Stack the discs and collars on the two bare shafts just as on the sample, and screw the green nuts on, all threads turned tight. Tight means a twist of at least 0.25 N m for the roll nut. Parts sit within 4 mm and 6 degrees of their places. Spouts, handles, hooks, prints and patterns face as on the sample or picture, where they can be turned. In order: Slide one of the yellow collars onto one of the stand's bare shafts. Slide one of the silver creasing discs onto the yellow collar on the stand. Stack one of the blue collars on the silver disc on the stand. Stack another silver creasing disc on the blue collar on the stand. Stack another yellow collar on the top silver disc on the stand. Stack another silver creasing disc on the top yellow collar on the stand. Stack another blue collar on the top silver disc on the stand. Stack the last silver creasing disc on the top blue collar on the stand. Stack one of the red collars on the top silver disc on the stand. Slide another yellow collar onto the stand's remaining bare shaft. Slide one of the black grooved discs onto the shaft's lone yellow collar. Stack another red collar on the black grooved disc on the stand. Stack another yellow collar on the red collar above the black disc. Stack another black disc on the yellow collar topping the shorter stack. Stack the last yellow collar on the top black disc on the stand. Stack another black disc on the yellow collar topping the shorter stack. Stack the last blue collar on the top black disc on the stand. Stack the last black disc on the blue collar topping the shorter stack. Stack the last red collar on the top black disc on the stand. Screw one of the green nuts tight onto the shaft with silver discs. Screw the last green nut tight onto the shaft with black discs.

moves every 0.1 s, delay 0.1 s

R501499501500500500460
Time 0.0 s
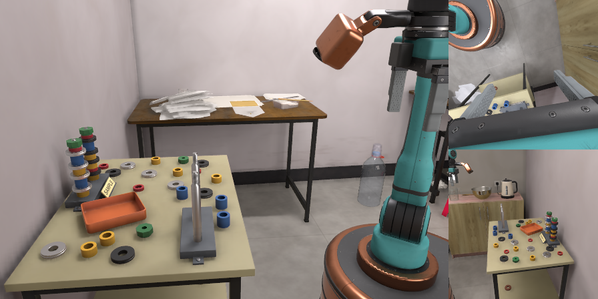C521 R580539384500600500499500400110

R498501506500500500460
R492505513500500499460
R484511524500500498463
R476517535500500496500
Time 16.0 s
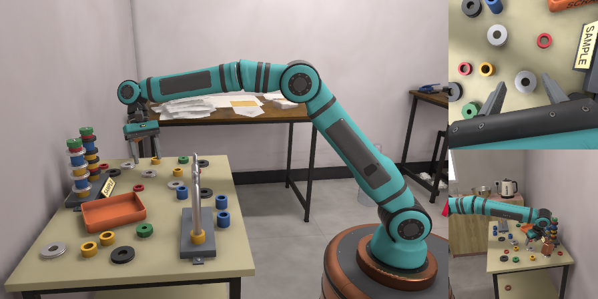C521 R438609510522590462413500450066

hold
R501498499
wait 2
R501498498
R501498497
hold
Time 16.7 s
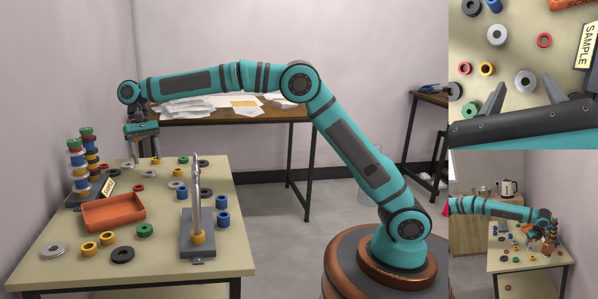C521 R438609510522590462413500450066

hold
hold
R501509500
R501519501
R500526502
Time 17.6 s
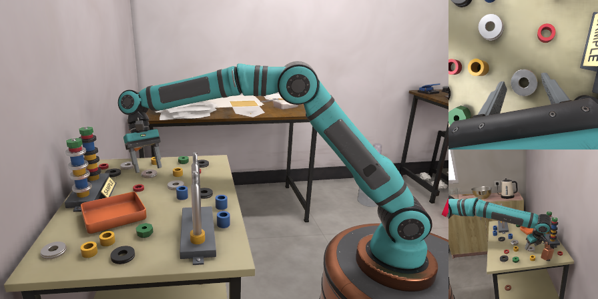C521 R438619510522590462413500450066

R501503500
R501501500
hold
hold
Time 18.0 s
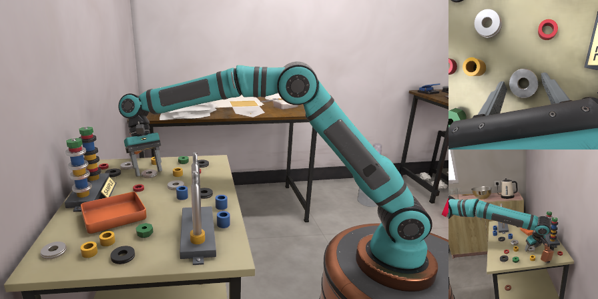C521 R438621510522590462413500450066

R501499499500500501475
hold
hold
hold
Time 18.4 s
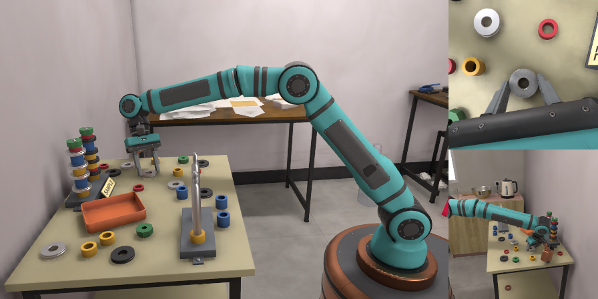C521 R438621510521590462413499450051

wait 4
R500499500
hold
hold
hold
R501488499500501500500
R502476498500503500500
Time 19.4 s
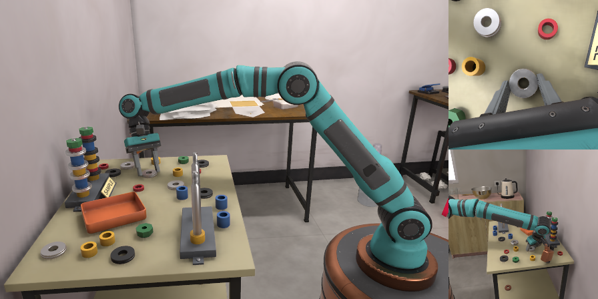C521 R438621510522590462413500450051

R505460493500508500500
R508449487500513500500
R512445478500516500500
R516445469500518500500
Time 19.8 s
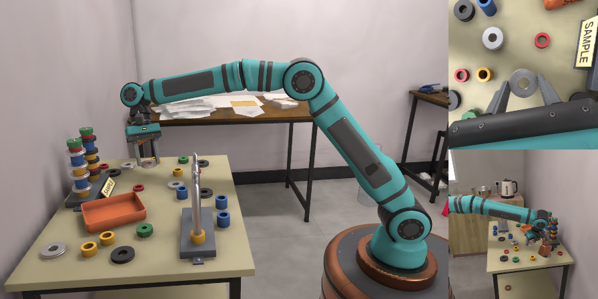C521 R439609508518590460409500459051

R519450461500519500500
R522454455500519500500
R524459451500520500500
R525463449500520500500
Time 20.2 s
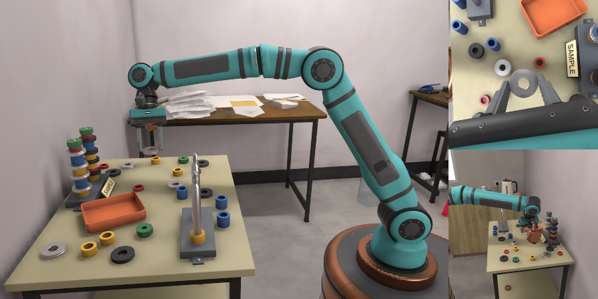C521 R445593495509590457402500479051

R526466447500520500500
R527469446499519500500
R528471445499519500500
R528473445499519500500
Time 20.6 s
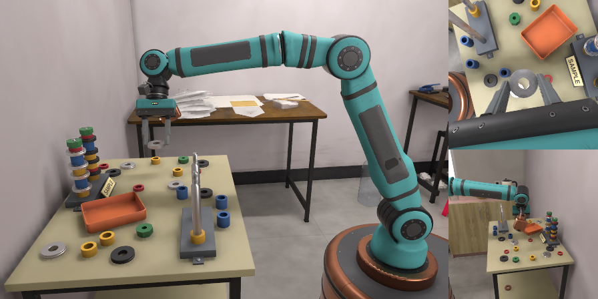C521 R453583478499590456400500502051

R528474444500519500500
R528476443500519500500
R529478443500519500500
R529479443500520500500
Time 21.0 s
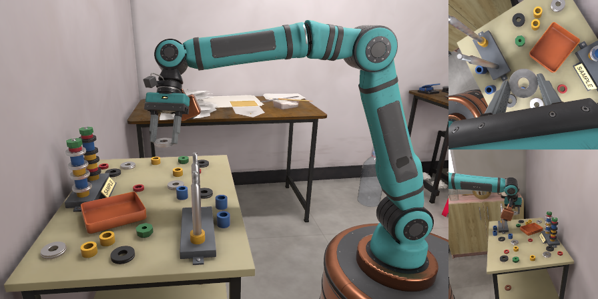C521 R462575460490590458403500524051

R529481443500520500500
R529483442500520500500
R530486441499519501500
R530489441499519501500
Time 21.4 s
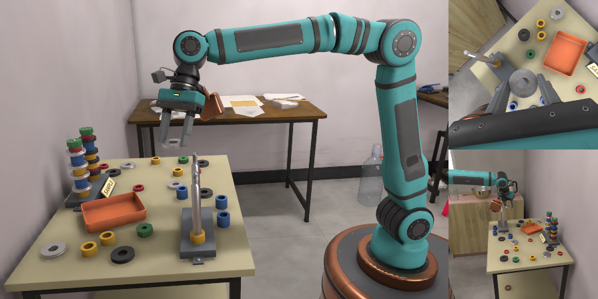C521 R471570441480590462411500546051

R530493443499518500500
R528496445499518500500
R525500452499516500500
R521503459500513500500
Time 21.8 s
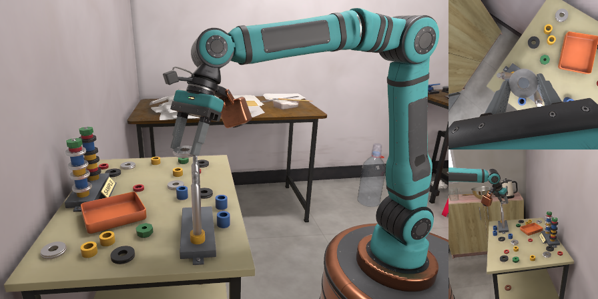C521 R480568422472590466423500564051

R517503469500509500500
R512504478
R508502488
R504500495
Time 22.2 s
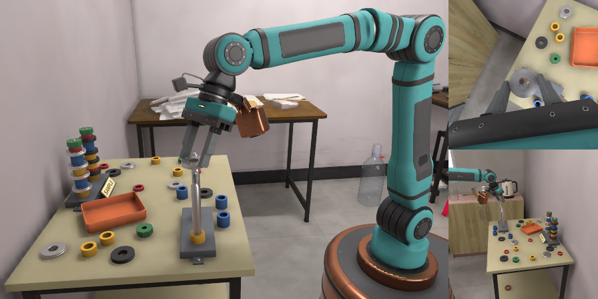C521 R485570411469590470430500571051

hold
hold
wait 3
R501498502
R501498503
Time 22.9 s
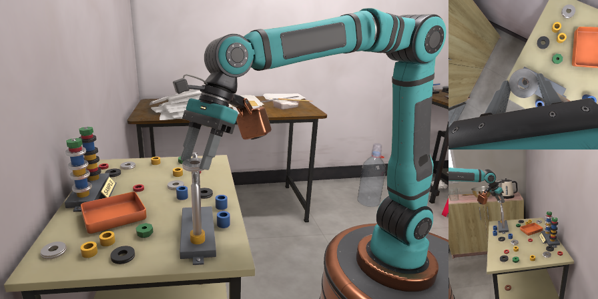C521 R486570410469590469430500571051

hold
hold
hold
hold
R501505501
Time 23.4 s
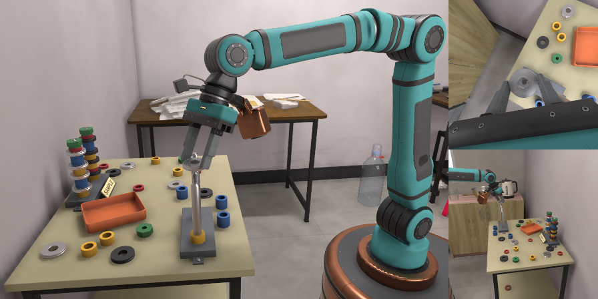C521 R486570411469590469430500571051

R501513500
R500520500
R500523500
R501525501
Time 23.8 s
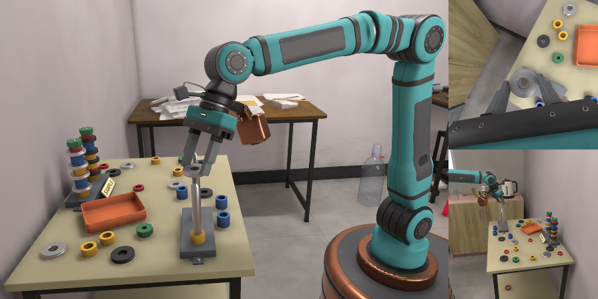C521 R486575411469590469430500571051

R501526501
R502531502
R501536501
R501543501
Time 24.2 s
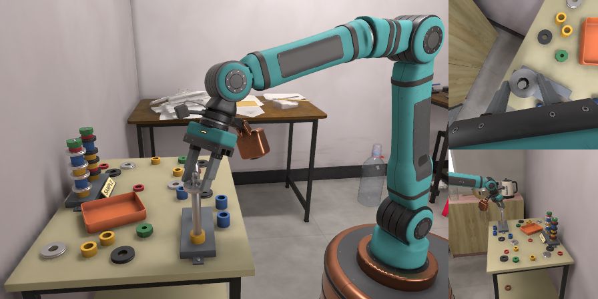C521 R486584411469590469430500571051

R501546501
R501546501
R501542501
R501535501
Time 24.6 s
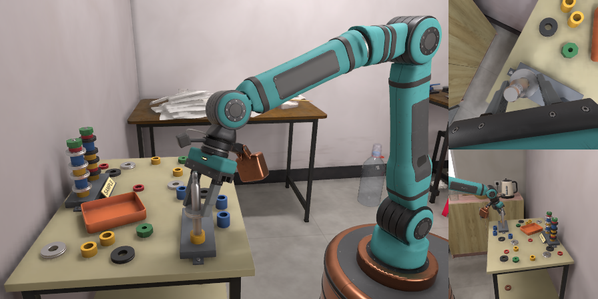C521 R485600411469590469430500571051

R502528501
R502519501
R501512501
R501506501
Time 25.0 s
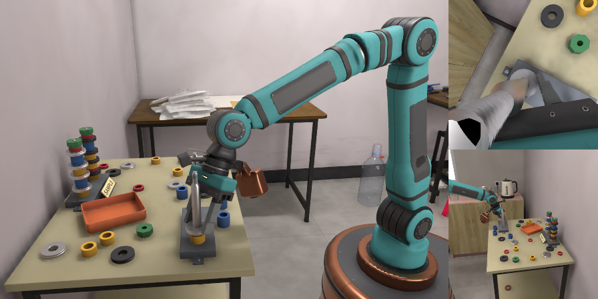C521 R486609411469590469430500571051

R501503501
hold
R501499501500500500513
hold
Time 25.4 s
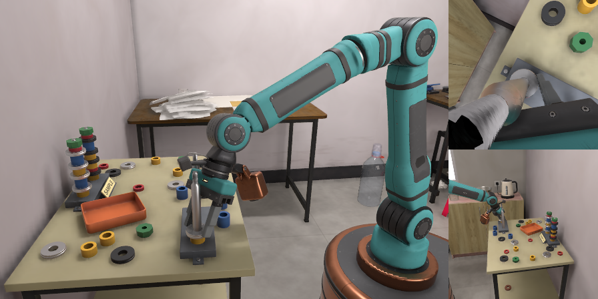C521 R486611411469590469430500571051

hold
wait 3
R507493507
R514487513
R523477523
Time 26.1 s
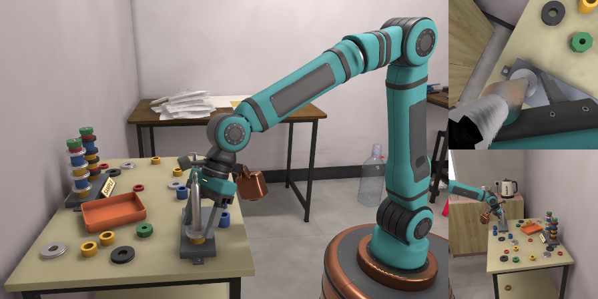C521 R486611411469590469430500571064

R530469530500500500484
R535464536
R538462540501500499500
R537466545
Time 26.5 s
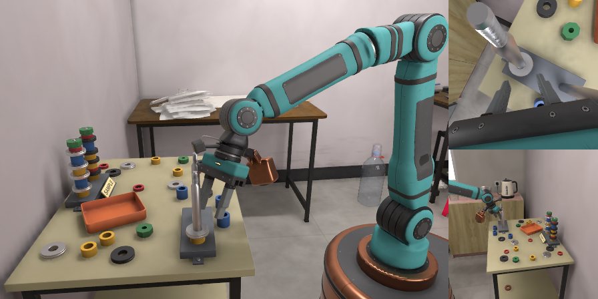C521 R494602419469590469430500571048

R531472551
R519488556501500499500
R505503559
R494519557
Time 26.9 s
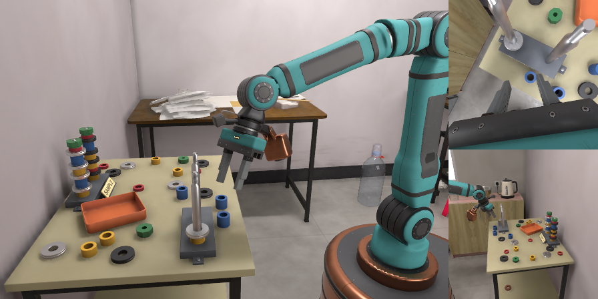C521 R505593435469590470430500571048

R487529551501500499500
R487533541
R489533530501501499500
R493527518
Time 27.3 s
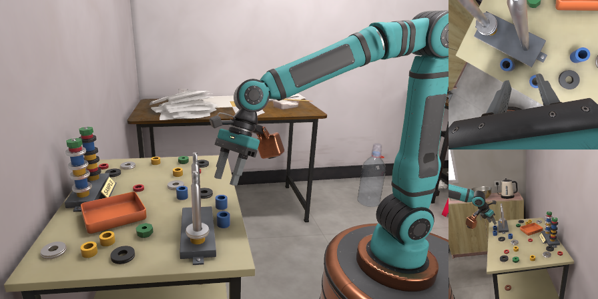C521 R502601452471591470429500571048

R497521510
R500513505501500500500
hold
R501501501
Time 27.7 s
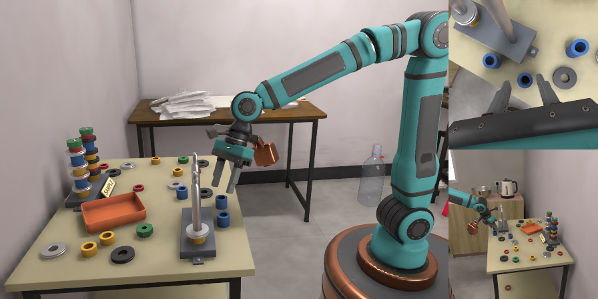C521 R500609457471591471430500571048

hold
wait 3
R500499499
hold
hold
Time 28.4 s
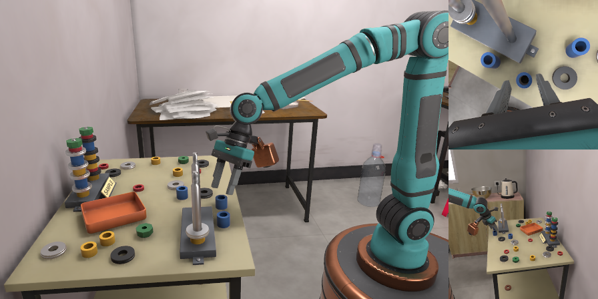C521 R500610457471591471430500571048

hold
hold
R501508501
R501517501
R501522501
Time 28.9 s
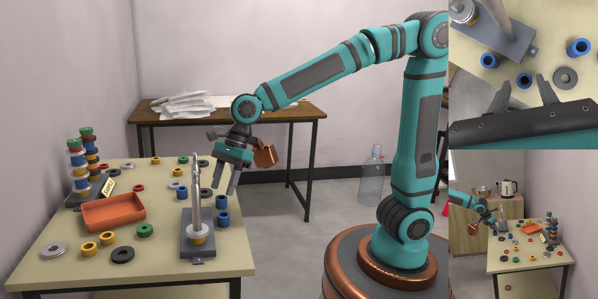C521 R500611457471591471430500571048

R501519501
R501512500
R501507500
R501503500
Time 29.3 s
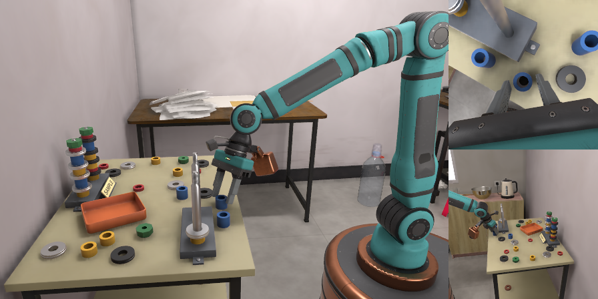C521 R500617457471591471430500571048

hold
hold
R501499500500500500475
hold
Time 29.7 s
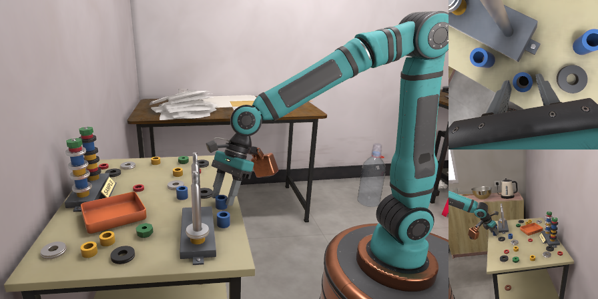C521 R500618457471591471430500571048

hold
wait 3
R501489501
R501477501
R500460500
